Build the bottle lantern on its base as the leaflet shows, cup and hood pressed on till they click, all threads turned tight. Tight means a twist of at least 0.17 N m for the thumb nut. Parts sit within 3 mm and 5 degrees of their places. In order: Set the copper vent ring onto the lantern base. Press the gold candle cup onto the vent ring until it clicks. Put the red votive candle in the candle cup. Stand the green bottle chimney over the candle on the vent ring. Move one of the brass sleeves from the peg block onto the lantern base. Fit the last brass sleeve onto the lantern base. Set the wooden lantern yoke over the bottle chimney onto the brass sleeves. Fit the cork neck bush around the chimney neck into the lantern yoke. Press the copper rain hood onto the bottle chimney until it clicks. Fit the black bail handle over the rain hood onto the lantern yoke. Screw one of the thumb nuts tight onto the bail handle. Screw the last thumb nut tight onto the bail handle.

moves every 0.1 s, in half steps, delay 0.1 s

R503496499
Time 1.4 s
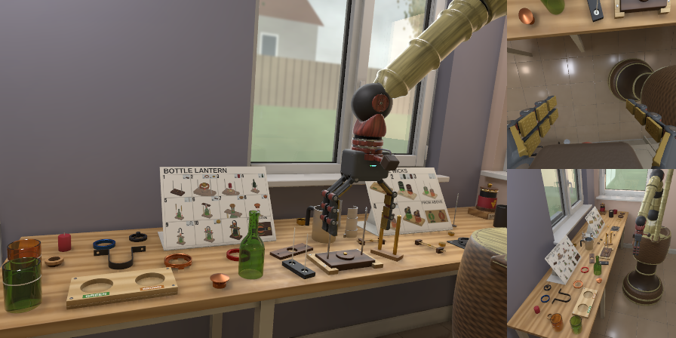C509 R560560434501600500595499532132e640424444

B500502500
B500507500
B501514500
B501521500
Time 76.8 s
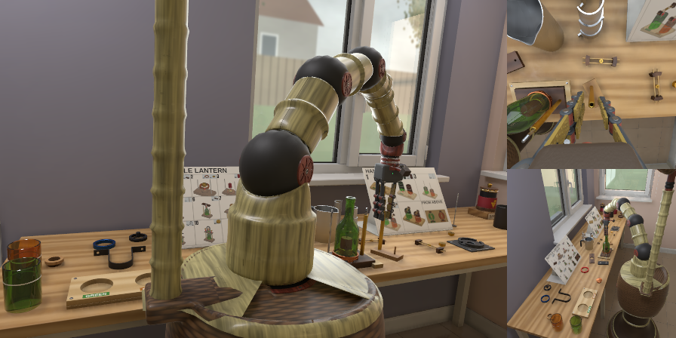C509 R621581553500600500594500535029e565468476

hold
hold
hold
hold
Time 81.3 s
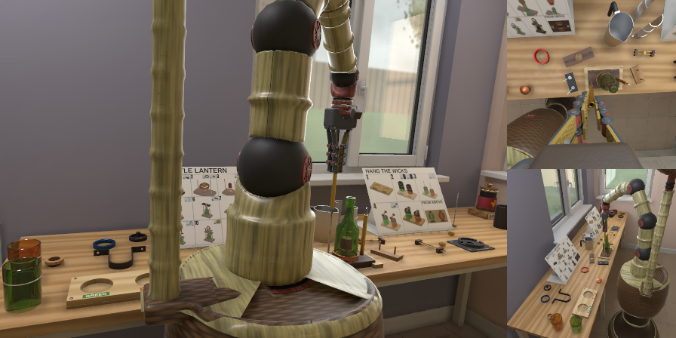C509 R566537521500600500594500535011e526422435

R499508497
R499508497
R497508496
R497508496
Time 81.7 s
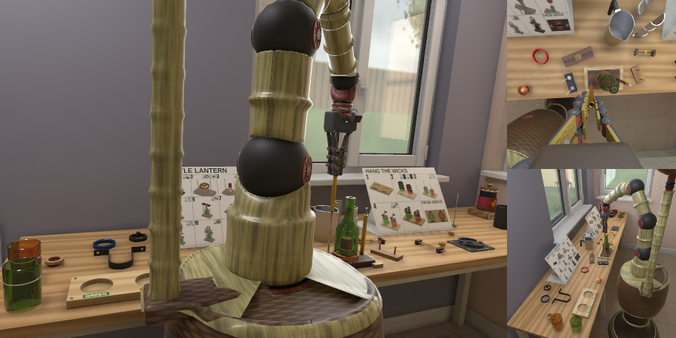C509 R567539521500600500594500535011e526423436

R497508496
R499506497
hold
hold
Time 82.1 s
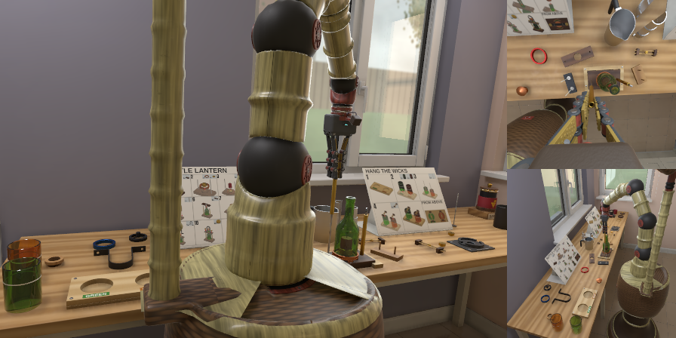C509 R567542521500600500594500535011e527423437

hold
R497498496
R497510496
R497528496
R499550497
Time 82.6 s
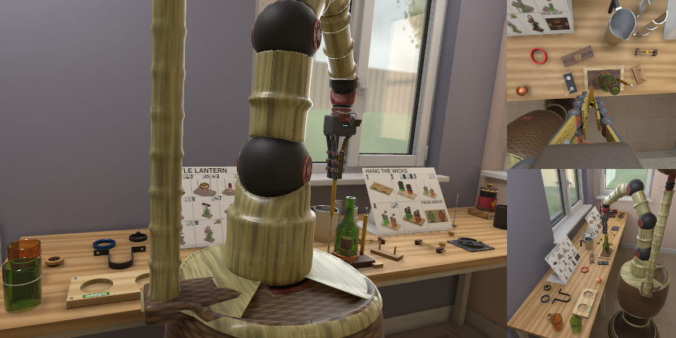C509 R567543520500600500594500535011e527424438

R499568497
R497582496
R497586496
R497586496
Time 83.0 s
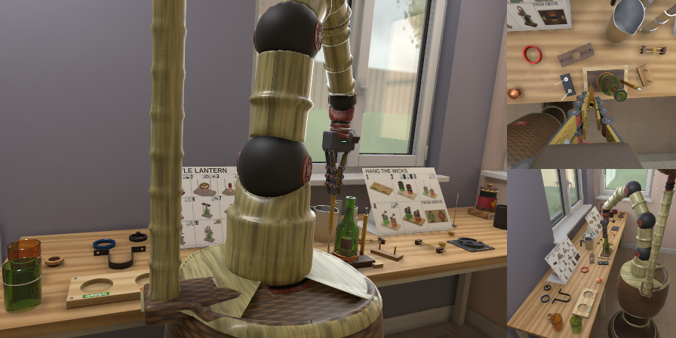C509 R567556521500600500594500535011e530428443

R498582495
R498572495
R499556497
R501536498
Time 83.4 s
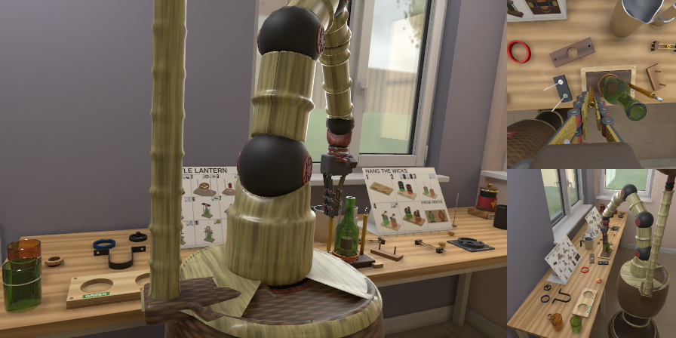C509 R567574521500600500594500535011e534434451

R501520498
hold
R499500497
hold
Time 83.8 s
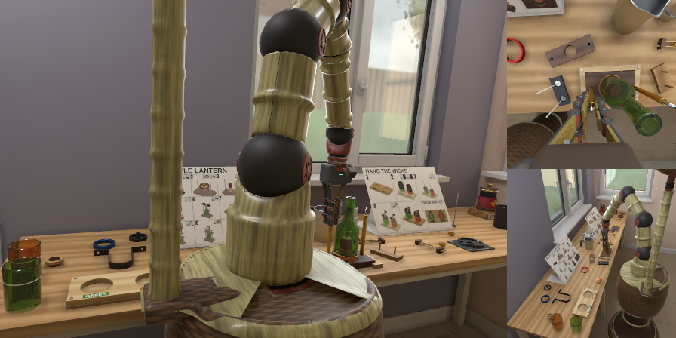C509 R567579521500600500594500535011e535437454

hold
hold
R499498497500500500513
hold
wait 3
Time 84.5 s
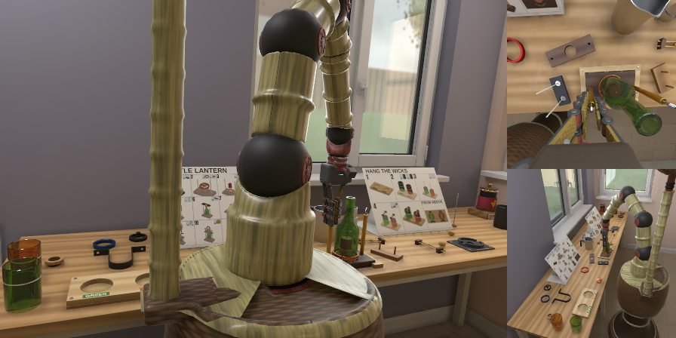C509 R567579521500600500594500535012e535437454

hold
hold
hold
hold
hold
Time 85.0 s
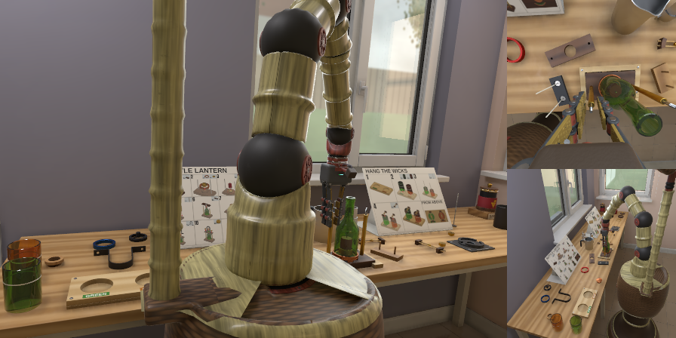C509 R567580521500600500594500535024e535437454

R498476499
R498452499
R498418499
R499396497500502500540
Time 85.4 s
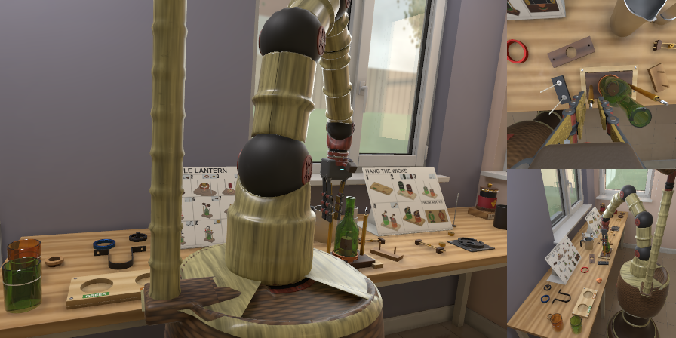C509 R567574521500600500594500535024e534435452

R493382505500506500540
R483390514499514502540
R467438527499538502540
R451494539499560502540
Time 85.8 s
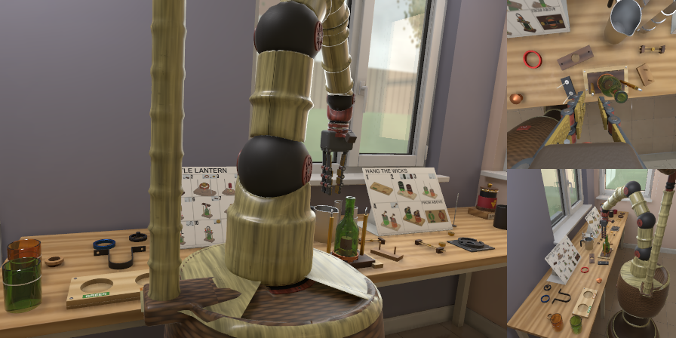C509 R565552523500600501596500528032e529427443

R445532541499570502538
R451538539500572500500
R455536532500572500500
R454536529502572501500
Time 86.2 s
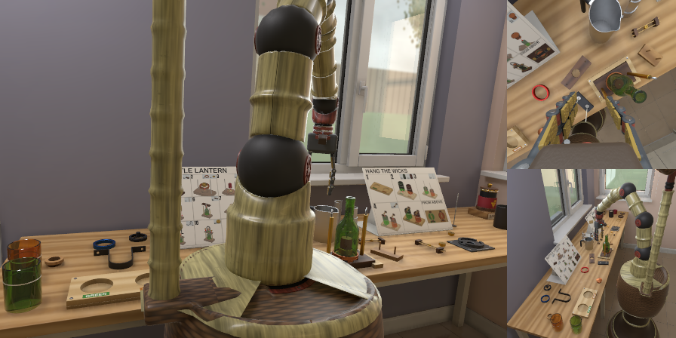C509 R555558532500600499598500478066e527430449

R452542533502572501500
R448550535502572501500
R450570536502562501500
R457588531502548501500
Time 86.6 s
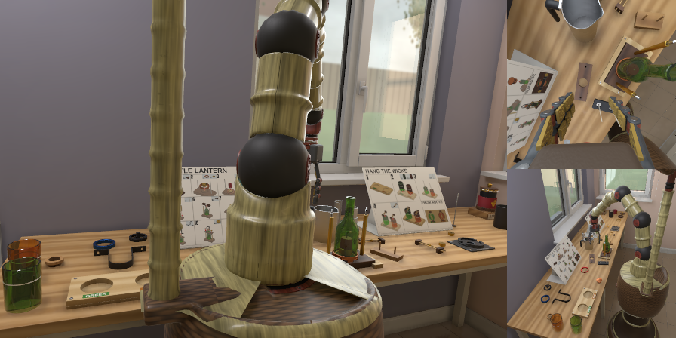C509 R545568539500600499574499433073e524435457

R472608517502526501500
R488616505502510501500
R496608495
R497590496
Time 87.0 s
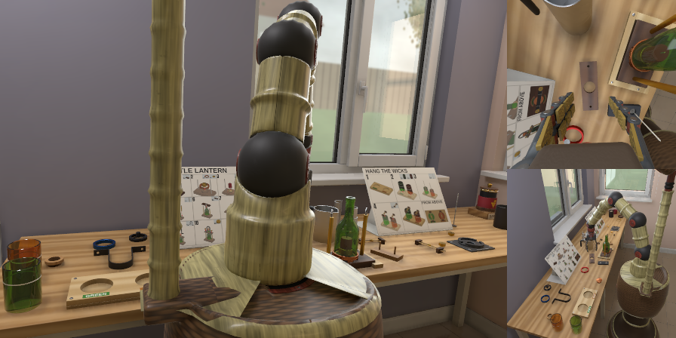C509 R540593543500600499561499421073e525449472

R499560497
R500536496
R499512497
hold
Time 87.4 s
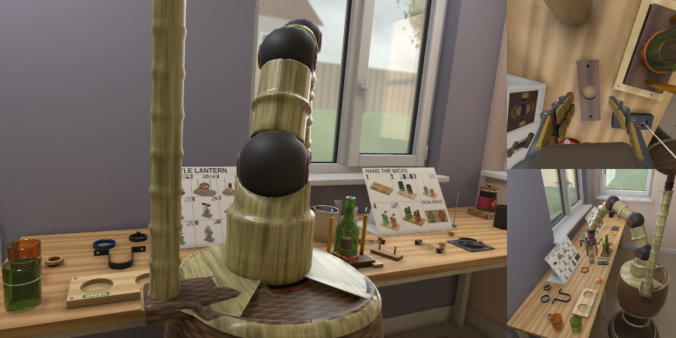C509 R540603543500600499562500421073e526454476

hold
hold
R500504504
R500510509
R499514506
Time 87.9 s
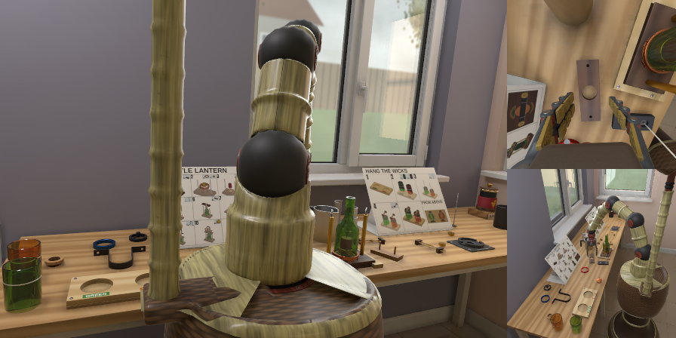C509 R540603543500600500562500421073e526455477

R499512502
hold
R499500497
hold
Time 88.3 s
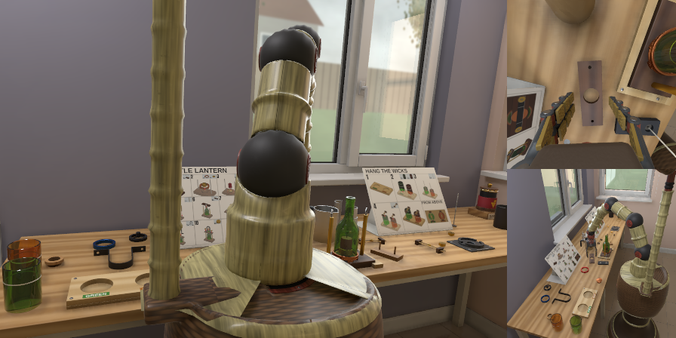C509 R540607544500600499562500421073e526457479

hold
R499510497
R499524497
R499532497
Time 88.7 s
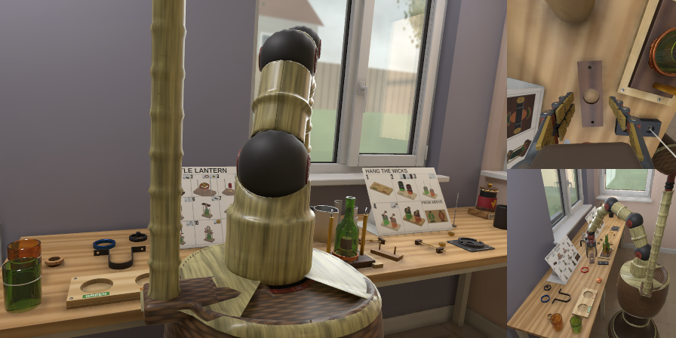C509 R540608544500600500562500421073e526458479

R498524499
R499514497
hold
R499496497
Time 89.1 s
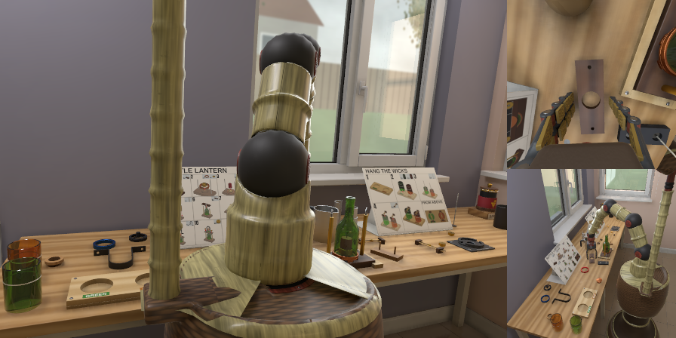C509 R540613545500600500562500421073e527462482

R497494496502500501470
hold
hold
hold
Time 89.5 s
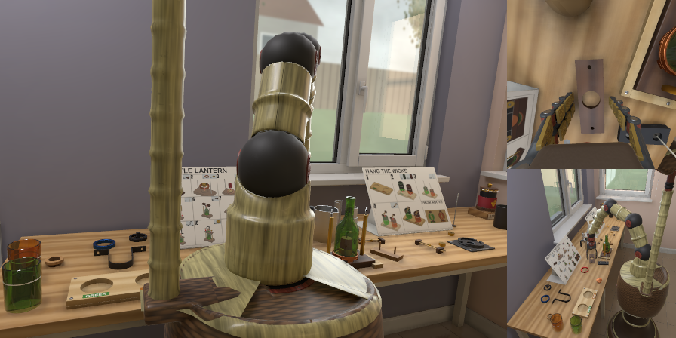C509 R540613544499600500562501421068e527461481

hold
hold
hold
hold
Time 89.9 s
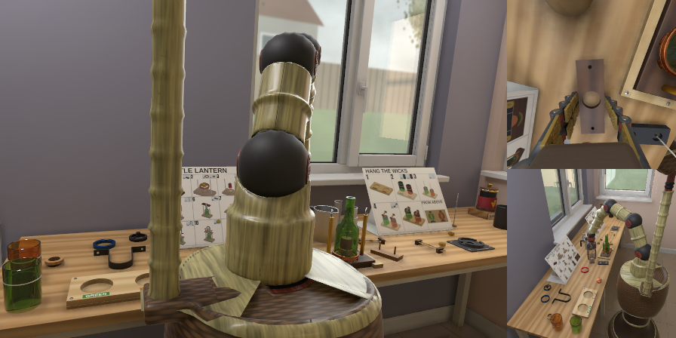C509 R540613544499600500562501421053e527461481

hold
hold
R500476500
R500450500
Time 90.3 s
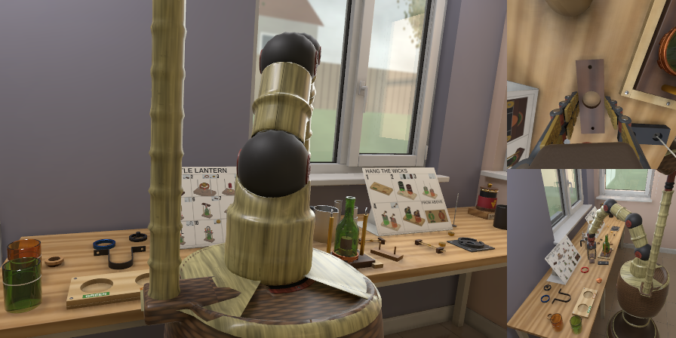C509 R540613544499600500562501421053e527461481

R500412500
R499388497
R501368498
R504362497498500499500
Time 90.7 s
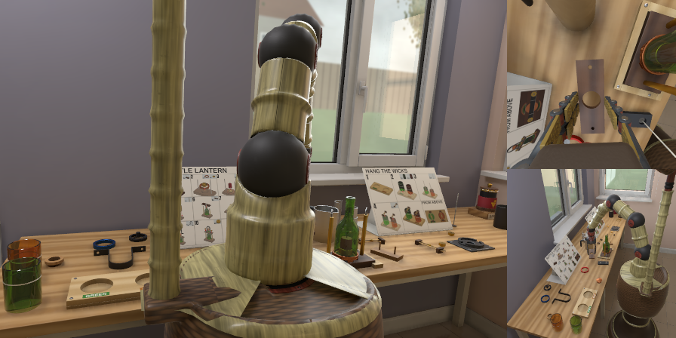C509 R540595545499600501562501422053e525452474

R512362495
R524364490497504501500
R546372480497508501500
R569386470498514499500
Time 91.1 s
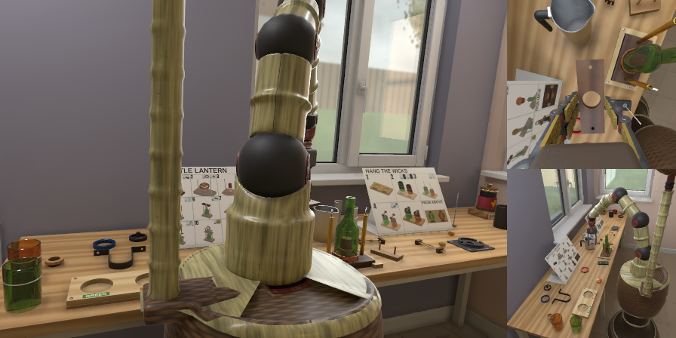C509 R545564542500600501560501420053e524435459

R593412460498522499500
R609434453498528499500
R618456449498530499500
R615472450498528499500
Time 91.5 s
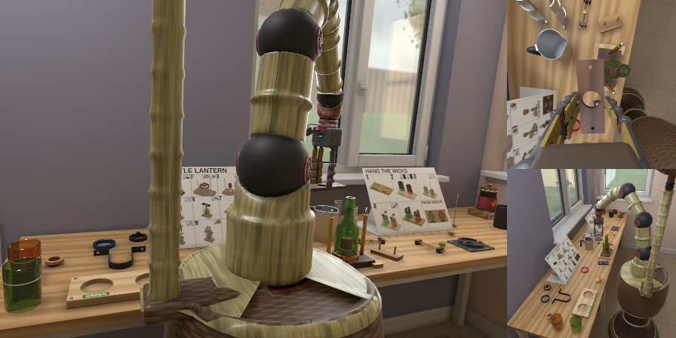C509 R563551535499600501548501412053e529431451

R598494456498522499500
R573512467498514499500
R538524480
R512524491501502498500
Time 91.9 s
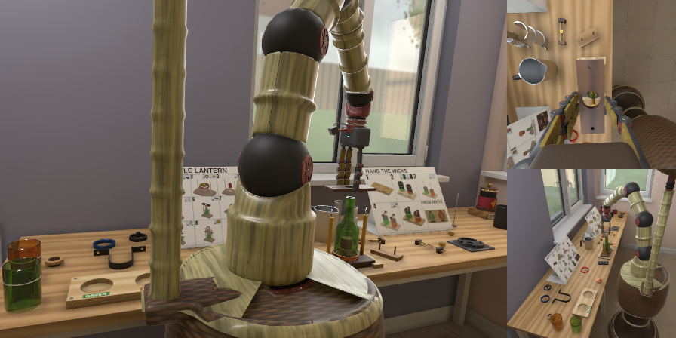C509 R581551527499600500535500406053e536431448

R500514496
hold
hold
hold
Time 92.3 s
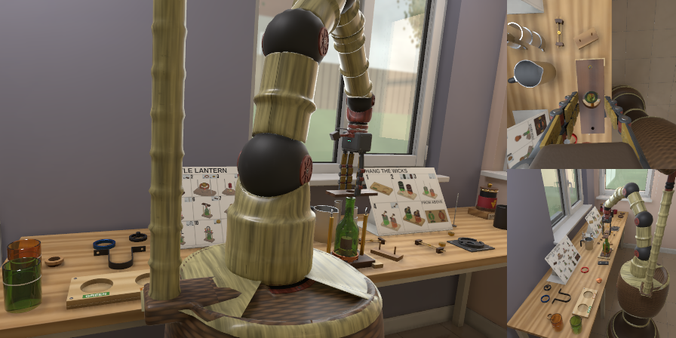C509 R582554527500600500535500406053e537432449

R499498497
hold
R499498497
R499498497
hold
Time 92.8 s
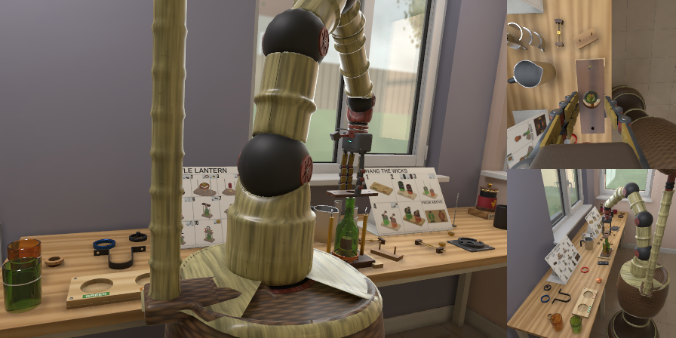C509 R582554527499600500535500406053e537432449

hold
hold
R495508497
R493520496
R496534495
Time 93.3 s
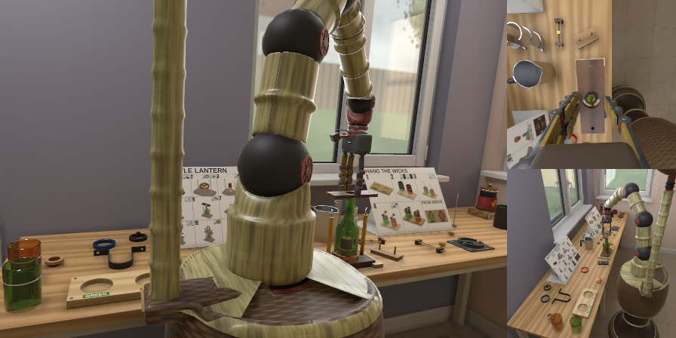C509 R582556527499600500535500406053e538432449

R499538497
R499532497
R499518497
R497506496
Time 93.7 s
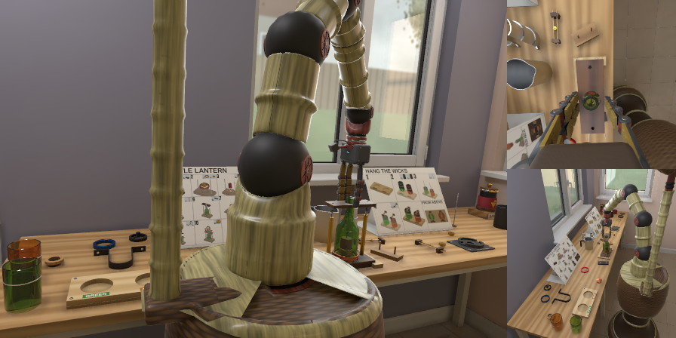C509 R582564527499600500535500406053e539435452

hold
hold
hold
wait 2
R499494497
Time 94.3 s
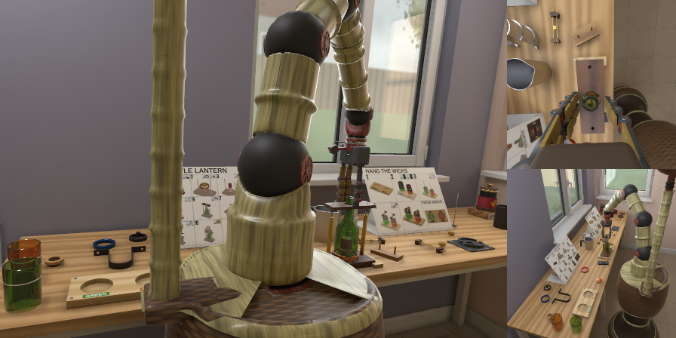C509 R582564527499600500535500406053e539435452

hold
hold
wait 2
R498498499
R498502499
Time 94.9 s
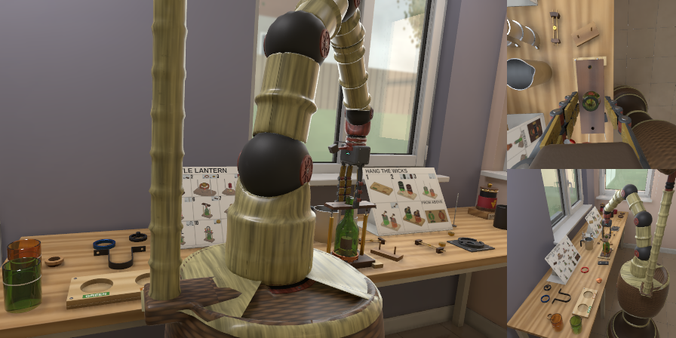C509 R582564527499600500535500406053e539435452

R498504499
R499504497
R499504497
R497504496
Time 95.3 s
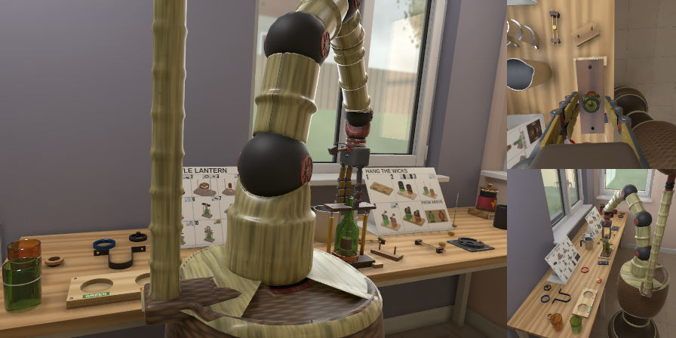C509 R582566527499600500535500406053e540436453

R497506496
R499506497
R499508497
R499508497
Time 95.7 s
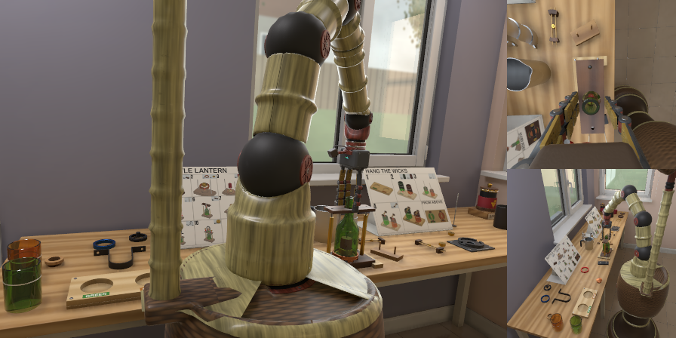C509 R582568527500600500535500406053e540436453

R499508497
R499508497
R499508497
R499508497
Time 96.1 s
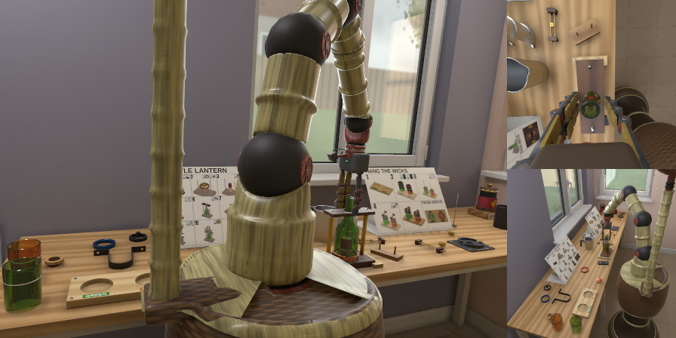C509 R582570527499600500535500406053e541437454

R499506497
R499504497
R497502496
hold
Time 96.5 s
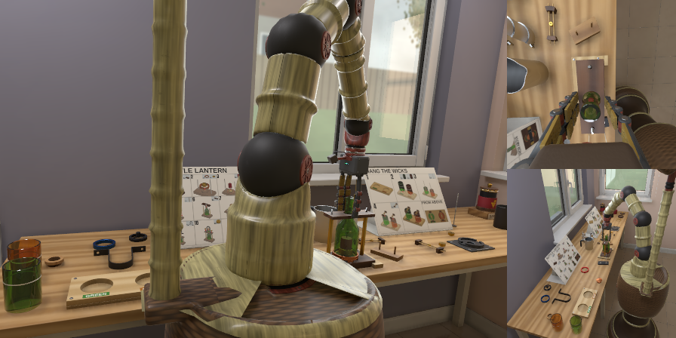C509 R582572527499600500535501406053e541438455

hold
hold
R499500497498500499517
hold
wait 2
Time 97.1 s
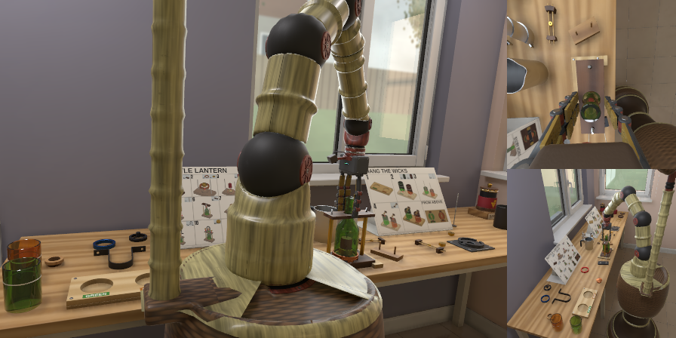C509 R582572527500600500535500406053e541439456

hold
hold
hold
hold
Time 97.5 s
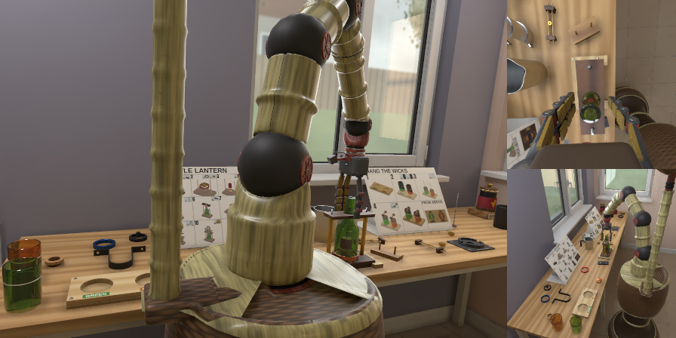C509 R582573527500600499535500406070e541439456

hold
hold
R498474499
R495450497
R481418496
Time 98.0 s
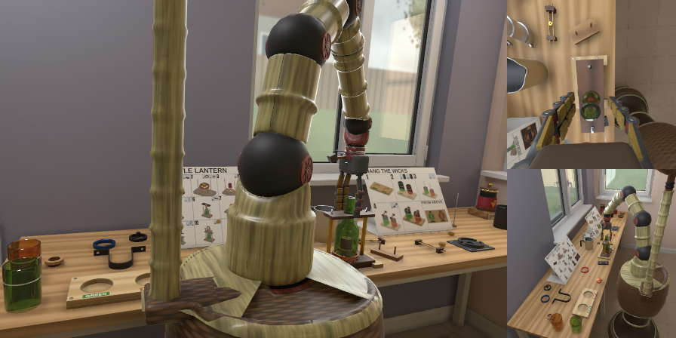C509 R582570527500600500535500406070e541438455

R461404492500498500497
R423418489500494500497
R390448484500490500500
R368480482500488500500
